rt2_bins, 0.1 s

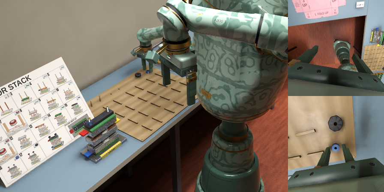R 24 -723 23, -1 -1 -100, 35 -94 0, 38. L 427 254 527, 0 0 -100, 0 -100 0, 110. Base. Camera 880 987 1068, -36 -76 -54, -88 47 -8

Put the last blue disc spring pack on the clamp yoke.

0 128 128 127 128 128 128 171 128 128 128 128 128 128 0 128 128 128
